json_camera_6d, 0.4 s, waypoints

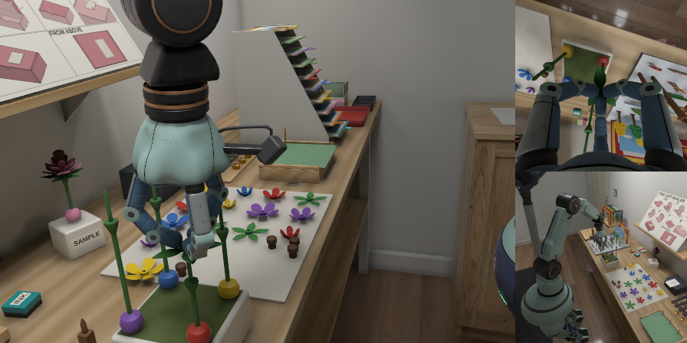R -76 81 497, 0 91 42, -56 34 -75, 9, tips 0 -13 132, 10 6 131, -11 6 132. Base. Camera 1236, -7 -93 -36
{"arm": {"position": [-0.076, 0.081, 0.497], "rotation": [0.828, 0.238, -0.508, -0.561, 0.345, -0.753], "gripper": 0.009, "thumb": [0.000, -0.013, 0.132], "index": [0.010, 0.006, 0.131], "middle": [-0.011, 0.006, 0.132]}, "base": [0.000, 0.000, 0.000]}

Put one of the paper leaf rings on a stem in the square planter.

{"arm": {"position": [-0.075, 0.097, 0.504], "rotation": [0.828, 0.237, -0.508, -0.561, 0.344, -0.753], "gripper": 0.000, "thumb": [0.000, -0.012, 0.131], "index": [0.009, 0.004, 0.130], "middle": [-0.009, 0.004, 0.130]}, "base": [0.000, 0.000, 0.000]}
